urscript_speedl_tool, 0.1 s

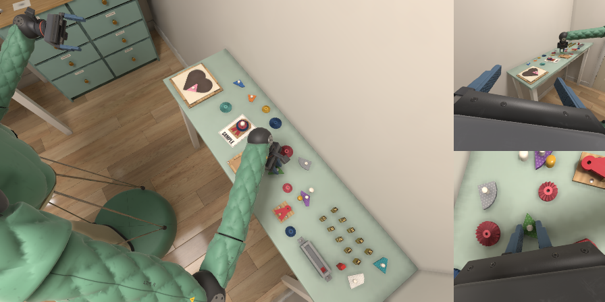R 203 910 296, 44 87 -22, -45 0 -90, 26. L -601 668 789, 99 7 -12, -14 37 -92, 110. Base. Camera 936, -1 92 38, 100 1 0

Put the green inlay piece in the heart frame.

speedl(in_tool([0.002, -0.004, 0.005, 0.00, 0.00, 0.00]), a=5) # right
rq_move(194) # right
speedl(in_tool([0.000, 0.000, 0.000, 0.00, 0.00, 0.00]), a=5) # left
rq_move(0) # left
set_base([0.000, 0.000, 0.00])
